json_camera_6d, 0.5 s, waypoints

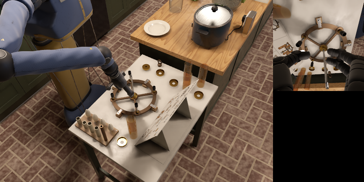R -62 -1 1424, 29 47 83, -64 -55 53, 47, tips 0 -35 159, 15 34 160, -15 34 161. Base. Camera 1255, -7 -64 -77
{"arm": {"position": [-0.062, -0.001, 1.424], "rotation": [-0.709, 0.689, -0.149, -0.645, -0.547, 0.534], "gripper": 0.047, "thumb": [0.000, -0.035, 0.159], "index": [0.015, 0.034, 0.160], "middle": [-0.015, 0.034, 0.161]}, "base": [0.000, 0.000, 0.000]}

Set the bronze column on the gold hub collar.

{"arm": {"position": [-0.151, 0.114, 1.291], "rotation": [-0.744, 0.584, -0.325, -0.656, -0.544, 0.523], "gripper": 0.047, "thumb": [0.000, -0.035, 0.159], "index": [0.015, 0.034, 0.160], "middle": [-0.015, 0.035, 0.160]}, "base": [0.000, 0.000, 0.000]}
